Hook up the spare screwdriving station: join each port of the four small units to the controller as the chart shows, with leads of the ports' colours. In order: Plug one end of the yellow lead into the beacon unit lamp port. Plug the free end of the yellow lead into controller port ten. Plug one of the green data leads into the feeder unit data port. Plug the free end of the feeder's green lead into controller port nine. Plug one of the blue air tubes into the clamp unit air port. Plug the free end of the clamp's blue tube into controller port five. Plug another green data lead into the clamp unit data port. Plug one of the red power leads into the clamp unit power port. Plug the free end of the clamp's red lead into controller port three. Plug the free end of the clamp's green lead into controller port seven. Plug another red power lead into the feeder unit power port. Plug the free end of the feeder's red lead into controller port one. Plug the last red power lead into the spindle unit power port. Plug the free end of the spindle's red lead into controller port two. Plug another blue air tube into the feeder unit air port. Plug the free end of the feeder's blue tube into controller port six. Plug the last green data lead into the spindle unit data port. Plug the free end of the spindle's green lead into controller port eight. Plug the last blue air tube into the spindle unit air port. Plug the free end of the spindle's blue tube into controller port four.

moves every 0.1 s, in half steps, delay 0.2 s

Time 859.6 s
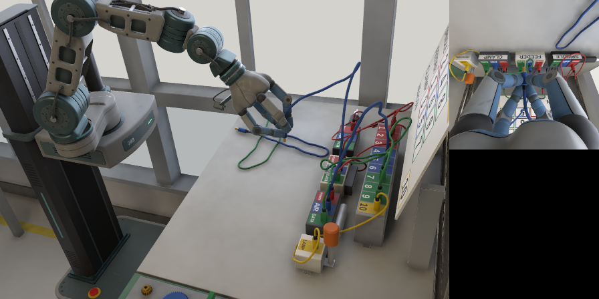C536 R518648471561575475576453544006t500484656i517500657m500510656r491500655e409575496

R594486460
R591492467500500496500
R590502474
R588510477
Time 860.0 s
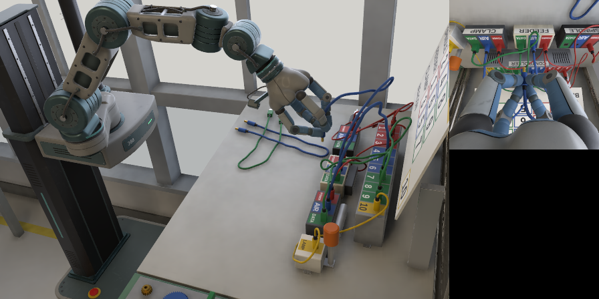C536 R538644461561575475576453545006t500484656i517500657m500510656r491500655e427582492

R587516479
R581518483
R562520485
R543522485
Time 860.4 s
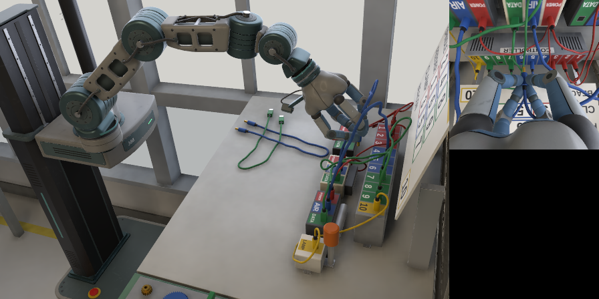C536 R557647456562575476576452545006t500484656i517500657m500510656r491500655e445591490

R526526483
R515528483t500523485i463500473m500467474r532500475
R510530483t500518490i470500481m500474482r525500483
R508526484i471500481e510524489
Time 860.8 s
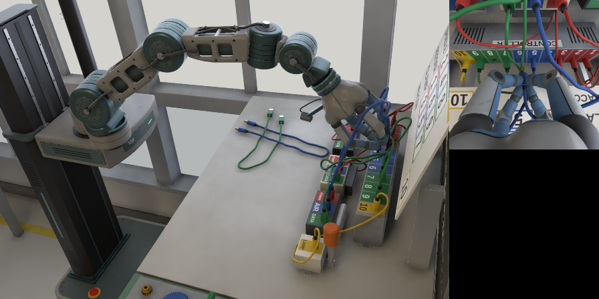C536 R565652453562575475576452545006t500484656i517500657m500510655r491500655e455598489

R505518489
hold
hold
hold
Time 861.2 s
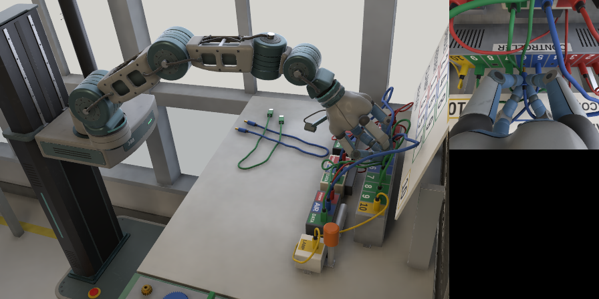C536 R567656450562574475575452545007t500484656i517500657m500510656r491500656e457602487

hold
hold
hold
hold
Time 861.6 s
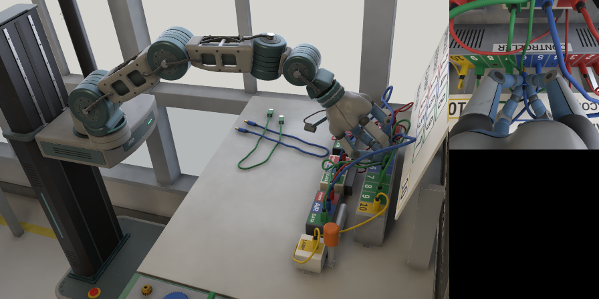C536 R567656450562574475575451545007t500484656i517500657m500510656r491500656e457602487

hold
hold
R503502499
R505508498501500503500
R509514495502500505500
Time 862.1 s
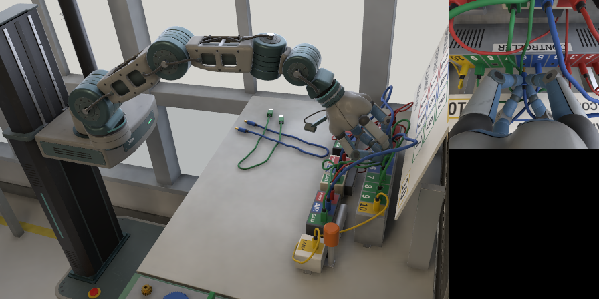C536 R567656450562574475575451545007t500484656i517500657m500510656r491500656e457602487

R508516497
R504514500t500520489i469500480m500472481r527500481
R503510499t500522487i465500476m500469477r530500477
R505508498t500524484i462500472m500466473r534500473
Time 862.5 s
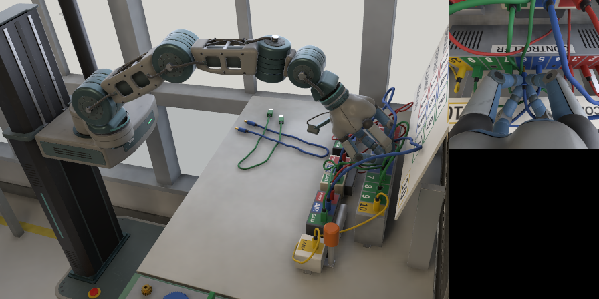C536 R568658449561576476576453544007t500484656i517500657m500510656r491500656e460604487

R506508496t500526483i461500470m500464471r535500471
R505508498
R503510499
R500512500
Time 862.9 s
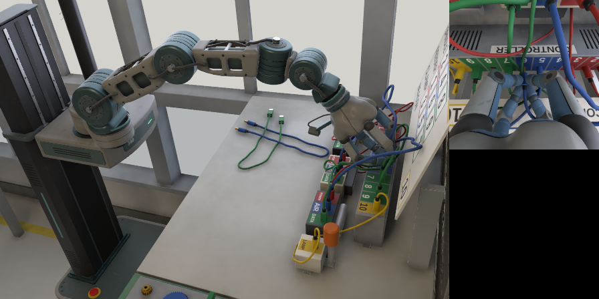C536 R569659449561576476576453544006t500484656i517500657m500510656r491500655e461605487

R500514500
hold
hold
hold
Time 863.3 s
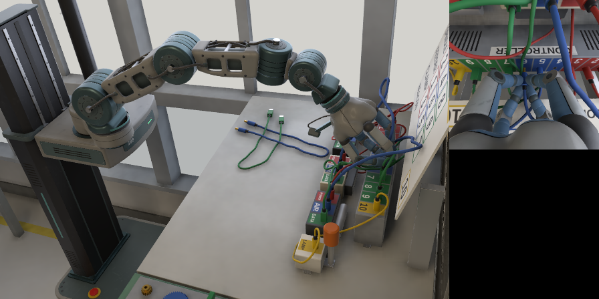C536 R569660449561575476576453544006t500484656i517500657m500510656r491500655e461605487

R503518499500500500500
R504526500
R505534498498500499500
R505538498
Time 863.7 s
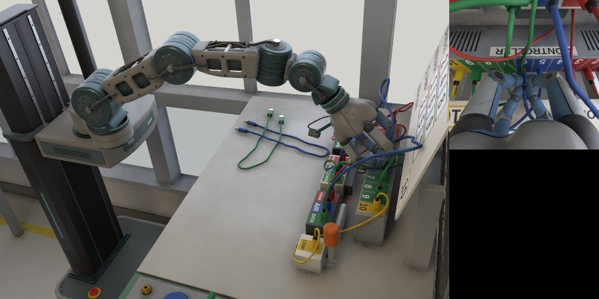C536 R569660449562575476576452545006t500484656i517500657m500510656r491500655e460606487

R505532498500502500500
R505530498
R503522499502500501500
R503516499
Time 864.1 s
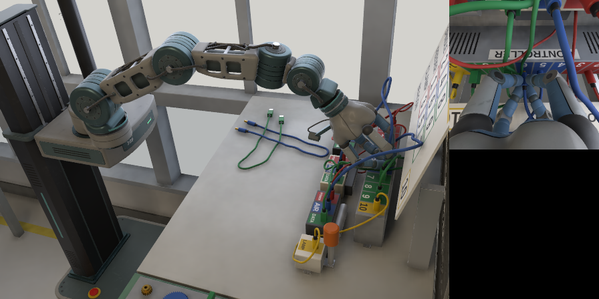C536 R569662449563573474575451545006t500485656i517500657m500510656r491500655e460606487

R500510500
R500504500
hold
R502504501
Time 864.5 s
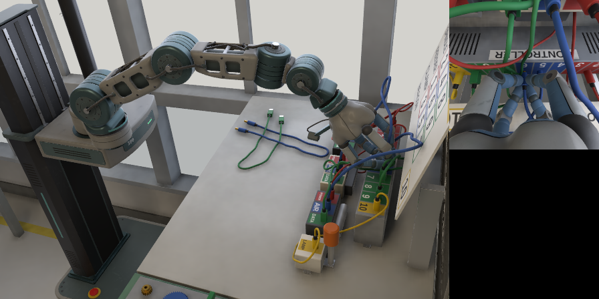C536 R568661449563574475575451545006t500485656i517500657m500510656r491500655e459605487

hold
hold
R503512499499500497500
R503518499498500495500
R503526499498500495500
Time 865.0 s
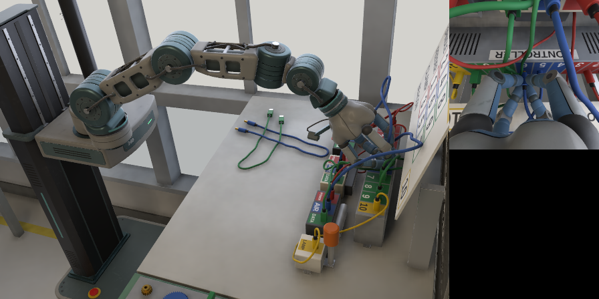C536 R568661449563574475575451545006t500485656i517500657m500510656r491500655e459605487

R505532498497500496500
hold
hold
R504524497
